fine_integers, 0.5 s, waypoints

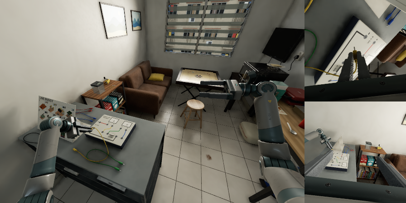R 647 -342 473, 46 88 -16, 89 -46 2, 128. L 718 396 128, 51 -31 -80, 84 38 39, 11. Base. Camera 143 -10 768, 81 -8 -59, -10 -99 0
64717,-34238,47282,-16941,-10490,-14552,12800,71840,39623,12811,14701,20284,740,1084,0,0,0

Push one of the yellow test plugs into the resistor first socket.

64723,-34258,47251,-16932,-10501,-14563,12800,73833,35398,11613,11381,20403,-3088,46,7,18,-1
